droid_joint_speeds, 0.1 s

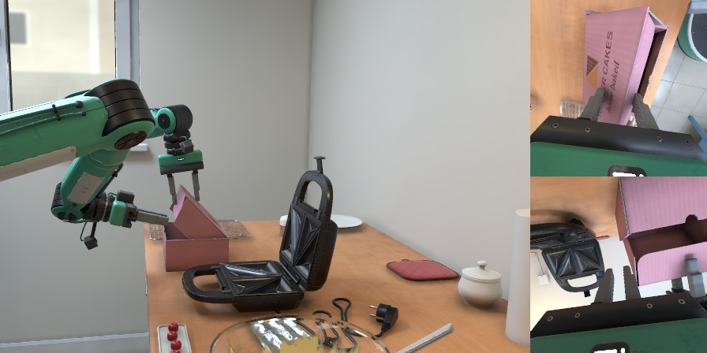R joints 108 -16 -115 107 -147 97 128, 516 195 138, 96 12 -26, -12 99 2, 16. L joints 94 60 -82 106 89 -96 -44, 582 342 161, 14 1 -99, -99 -1 -14, 48. Torso joints 479. Base. Camera 482 -1065 418, 21 97 -14, 98 -21 2

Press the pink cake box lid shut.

[0.29, 0.48, -0.15, 0.63, -0.31, -0.40, 0.08, 0.85, -0.16, 0.31, -0.04, 0.58, -0.57, 0.49, 0.26, 0.57, 0.015, 0.000, 0.000, 0.00]
